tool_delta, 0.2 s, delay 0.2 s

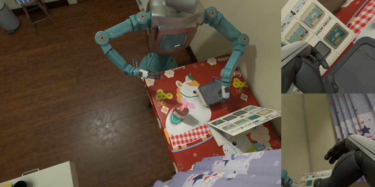R 151 1085 586, 98 17 6, 16 -68 -72, 49, tips 15 15 124, 21 78 125, 4 78 125. L 654 1279 487, 5 100 -4, -22 5 98, 7, tips 18 -33 105, 18 -65 108, 6 -45 63. Base. Camera 2061, 3 93 38, 100 -3 0

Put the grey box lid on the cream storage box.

R500500500500500500501t500499500i500500500 L505533484500500500504t500504501i500500500m500501508 B500500500
